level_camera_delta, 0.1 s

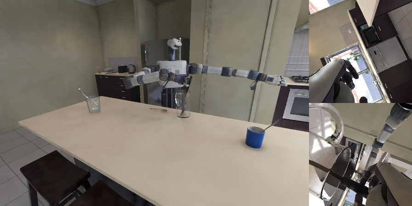R 269 242 1101, 79 38 -48, 51 2 86, 7, tips 18 31 106, 19 62 108, 6 45 62, -10 43 56, -22 42 51. L 1004 273 1138, 93 31 20, -21 1 98, 26, tips 16 -18 107, 16 -75 108, 6 -43 74, -10 -40 66, -22 -39 59. Base. Camera 1373, -1 32 95, 100 4 0

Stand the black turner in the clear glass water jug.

R499499500500500500501t500497501i499502500m500500500r500500500l501499501 L500500500500500500499t500500500i500500500m500500499r500500500l500500500
